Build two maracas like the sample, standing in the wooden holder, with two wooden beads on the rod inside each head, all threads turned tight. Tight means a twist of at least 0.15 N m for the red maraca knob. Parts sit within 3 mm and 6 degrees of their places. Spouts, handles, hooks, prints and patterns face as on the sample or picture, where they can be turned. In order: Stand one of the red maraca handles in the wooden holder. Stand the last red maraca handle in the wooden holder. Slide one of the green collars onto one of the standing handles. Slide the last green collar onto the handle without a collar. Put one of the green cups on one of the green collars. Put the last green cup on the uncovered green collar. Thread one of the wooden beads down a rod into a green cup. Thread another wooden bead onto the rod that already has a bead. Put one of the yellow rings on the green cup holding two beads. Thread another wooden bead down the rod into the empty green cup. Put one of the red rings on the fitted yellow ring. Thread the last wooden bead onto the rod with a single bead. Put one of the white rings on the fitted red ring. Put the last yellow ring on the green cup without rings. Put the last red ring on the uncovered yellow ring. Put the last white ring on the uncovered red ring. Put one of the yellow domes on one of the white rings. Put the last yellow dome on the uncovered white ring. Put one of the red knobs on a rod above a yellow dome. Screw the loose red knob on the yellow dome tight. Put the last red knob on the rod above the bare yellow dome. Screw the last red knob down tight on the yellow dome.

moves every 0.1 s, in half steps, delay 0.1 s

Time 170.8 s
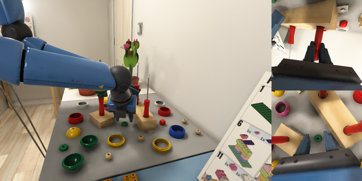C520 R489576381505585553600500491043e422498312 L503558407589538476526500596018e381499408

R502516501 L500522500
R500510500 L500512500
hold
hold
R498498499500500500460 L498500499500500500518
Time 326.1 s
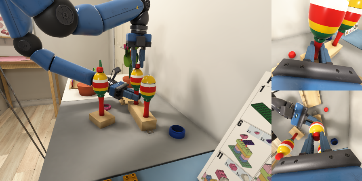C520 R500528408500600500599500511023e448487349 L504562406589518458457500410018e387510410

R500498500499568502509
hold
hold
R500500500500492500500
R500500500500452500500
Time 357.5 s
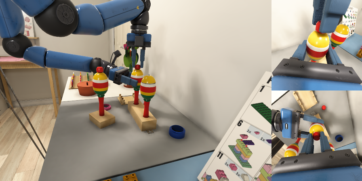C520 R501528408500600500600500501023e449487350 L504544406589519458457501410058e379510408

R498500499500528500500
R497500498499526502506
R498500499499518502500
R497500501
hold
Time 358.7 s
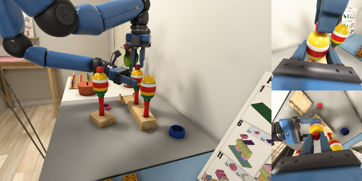C520 R500528408501600500595499470024e449487350 L504544406588519457456500410058e379510408

R497500501500522500500
hold
hold
R500500500501500503513 L503498499500498500521
hold
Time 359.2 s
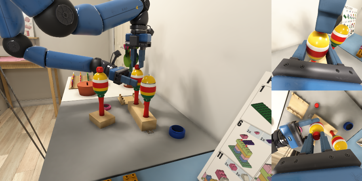C520 R500528408501600500589499455024e448487350 L504544406589519457457500410058e379510408

hold
hold
hold
hold
R500498500 L496500502
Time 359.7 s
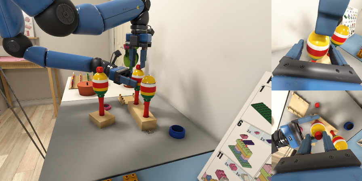C520 R500528408500600500589500455037e449487350 L504544406589519458457500410079e379510408

R500482500 L480500508
R498468499501500498500 L461498517
R494472488505500496500 L451500525
R487486476512502494500 L451504532502502504500
R481504457522502489500 L468518539507508515500
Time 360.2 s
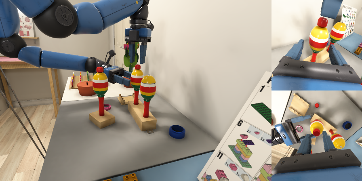C520 R500523407501600502589500455037e448488349 L497544410589519458457500410079e374510406

R475518441533502484509 L486536544513514524460
R473528430538502480500 L506544543517516531460
R474534426541502480500 L521548539519518535460
R479540422541502480500 L537546531523520538500
R486546422539502479500 L547542520525520537461
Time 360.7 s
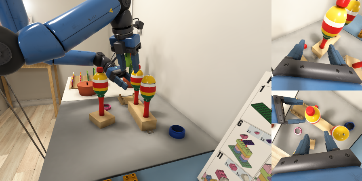C520 R492529389518592535588500453046e429506323 L496555422573547451444500417066e383510411

R495552426539504479500 L555538509527520535500
R508558432539504479500 L558536504528518534500
R523562450539502479500 L558536501527516528500
R534564468540500477500 L553540500521514522500
R544564486540498477500 L534542500513508514500
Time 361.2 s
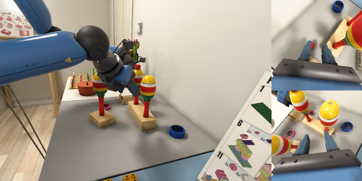C520 R494545372536567565587501451046e402510301 L511566424546577456431500428034e409502421

R549564500539494479500 L514538500505502506500
R547558513538492480500 L502524501
R543550522533492484500
R536532532521494488500
R530516541510498492500
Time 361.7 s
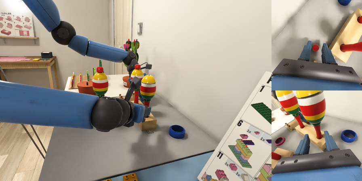C520 R507561374541534585590501456046e409510304 L515572424542581458429500430034e420497423

R521508544
R517504539
R508500523
hold
R497500501
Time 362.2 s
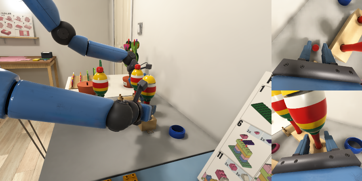C520 R512563383541531586590500457046e420510308 L515572424542581458429500429034e420497423

hold
L500502500
L500514500
L502526501
L502532501
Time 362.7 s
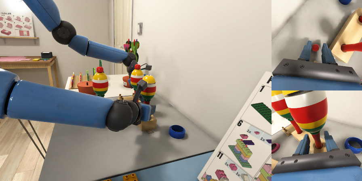C520 R511563383541531586590500457046e419510308 L515574424542581458429500429034e420497423

L500528500
L498516499
hold
hold
L500500500500500500466
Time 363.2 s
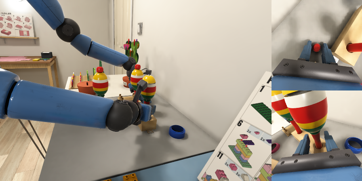C520 R511563383541531586590500457046e419510308 L515579424542581458429500429034e424494424

L500500500
hold
hold
hold
hold
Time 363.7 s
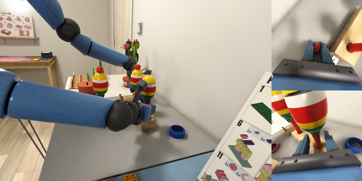C520 R511563383541531586590500457046e419510308 L515579424542581458429500429024e424494424

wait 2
L500478500
L500454500
L499430497
L501410496
L503398492
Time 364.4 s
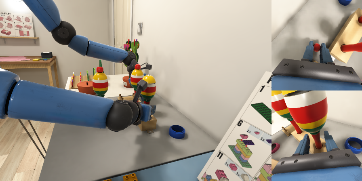C520 R511563383541531586590500457046e420510308 L515570424542581458429500429024e419498422

L506398487
L509402480
L514408473
L518420464
L520436453
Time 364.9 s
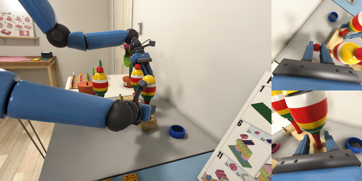C520 R511563383541531586590500457046e420510308 L517543419542581458429500429024e416500420

L523452438
L524464427
L511466418
L494466413
L476466412
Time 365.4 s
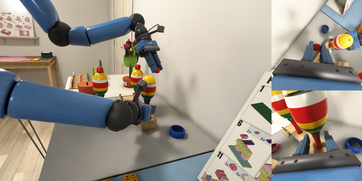C520 R511563383541531586590500457046e419510308 L522530402542581458429500429024e420498414

L460468417
L455476428
L461488441
L476504464
L491518484
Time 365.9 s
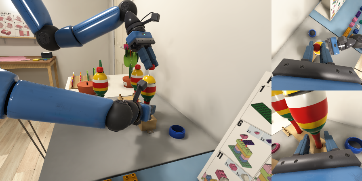C520 R511563383541531586590500457046e419510308 L512523381542581458429500429024e413502406

L498516496
hold
hold
hold
hold
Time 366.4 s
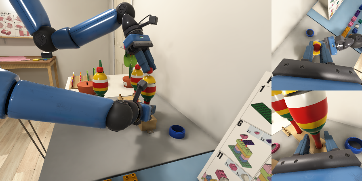C520 R511563383541531586590500457046e419510308 L511525379542581458429500429024e411503405

hold
L500502500
L503504499
L500504500
L500502500
L500504500
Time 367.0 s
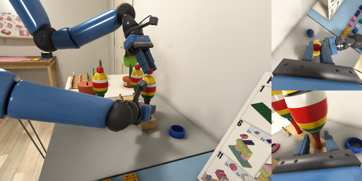C520 R511563383541531586590500457046e419510308 L511526379542581458429500429024e411503405

R500498500500500500460 L500506500
R500500500500500500460 L498508499
R500500500500500500460 L500506500
R500500500500500500462
hold
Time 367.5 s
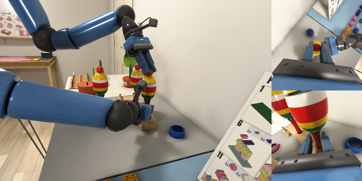C520 R511563383541531586590500457023e420510308 L511527378542581458429500429024e410503405

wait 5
L500502500500500500514
hold
hold
hold
hold
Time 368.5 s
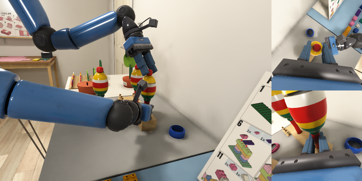C520 R512563383541531586590500457018e420510308 L511528379542581458429500429038e410503405

hold
L498500499505500503500
L497500501510500510500
L500500500516500516500
L502502501523500523500
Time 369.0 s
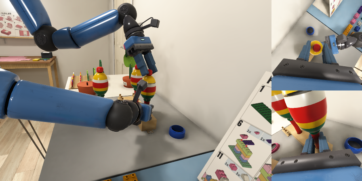C520 R512563383541531586590500457018e420510308 L511528379538585462429500429038e412503405

L499502502527500528500
L499502502530500531500
L497500501530500531500
L496500502528500529500
L497500505526500525500
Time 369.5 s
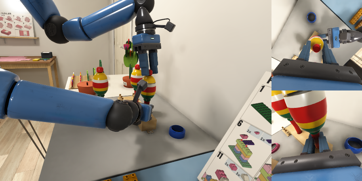C520 R512563383541531586590500457018e420510308 L511528379513598487429500429038e426494399

L497498505519500518500
L496498502512500511462
hold
hold
hold
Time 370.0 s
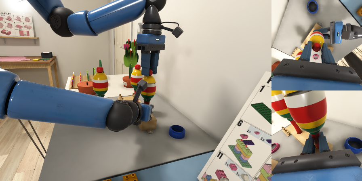C520 R512563383541531586590500457018e420510308 L510529379501600500429500430026e434488395

hold
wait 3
L502500501500550500500
L500500500500600500500
L500500500500616500500
L500500500500616500500
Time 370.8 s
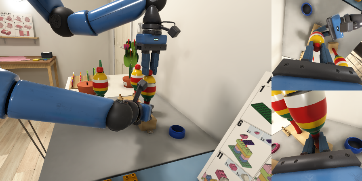C520 R512563383541531586590500457018e420510308 L510529379500600500408500460024e434488395

L502500501500616500500
L502500501500618500500
L500500500500618500500
R497498501501498498500 L500500500500618500500
L502500501500618500500
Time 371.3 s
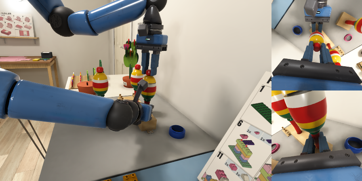C520 R512563383541532586590501457018e420510308 L510529379500600500424500565024e434488395

L502500501500618500500
L500500500498618499500
L500500500498618499500
L500500500500618500500
L500500500500616500500
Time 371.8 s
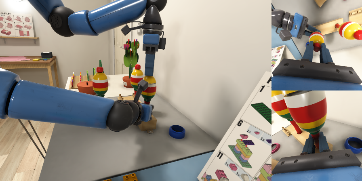C520 R512563383541531586590501457018e420510308 L510529379499600500526500597024e434488395

L500500500498616499500
L500500500498618499500
L500500500501618498500
L501500498501618498500
L501500498500618500500
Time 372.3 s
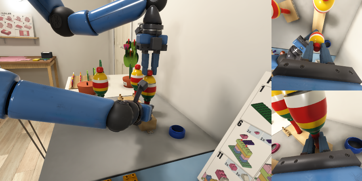C520 R512563383541531586590500457018e420510308 L510529380500600500598500519024e434488395

L500500500498618499500
L500500500498616499500
L500500500500618500500
L500500500500618500500
L500500500498608499510
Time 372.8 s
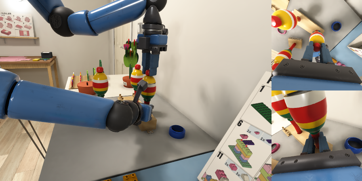C520 R512563383541531586590500457018e420510308 L510529380500600501559500419024e434488395

L500500500498566499508
L500500500500524500500
hold
L498498499500492500500
L497498501500450500500
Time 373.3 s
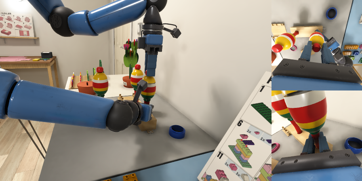C520 R511563383541531586590500457018e420510308 L511529379500600500511500401032e434488395

L497498501500406500500
L499500502500386500500
L500500500500384500500
L500498500500384500500
L498498499500382500500
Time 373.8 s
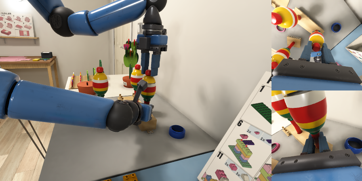C520 R511563383541531586590500457018e420510308 L510529379500600500580500440032e434488395

L497500501502384501500
L499500502502384501500
L500498500501384498500
L500498500501384498500
L498500499500382500500
